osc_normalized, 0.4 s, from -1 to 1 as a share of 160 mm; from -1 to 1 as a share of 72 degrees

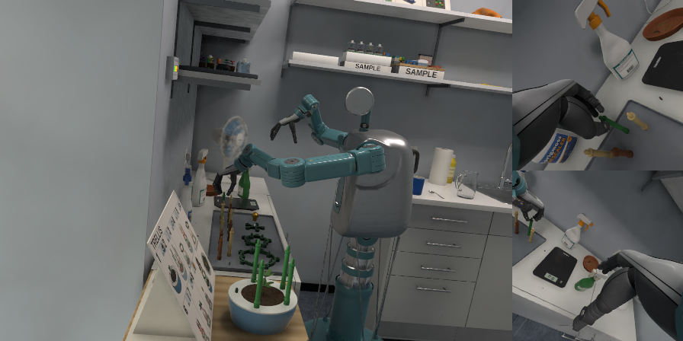R 411 -290 347, 0 0 -100, 100 0 0, 96, tips 15 -12 123, 21 106 124, 4 106 125. L 633 59 127, 3 0 -100, -98 19 -3, 21, tips 15 -29 124, 21 -64 125, 4 -65 125. Base. Camera 387 1827 607, 7 -98 -20, -99 -9 12

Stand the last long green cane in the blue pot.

[0.000, 0.000, 0.000, 0.000, 0.000, 0.000, -1.00, 0.000, 0.000, 0.000, 0.000, 0.000, 0.000, 0.000, 0.000, 0.000, 0.000, -0.001, -0.106, 0.000, 0.000, 0.000, 0.56, 0.000, 0.000, 0.000, 0.000, 0.000, 0.000, 0.000, 0.000, 0.000, 0.000, 0.000, 0.000]
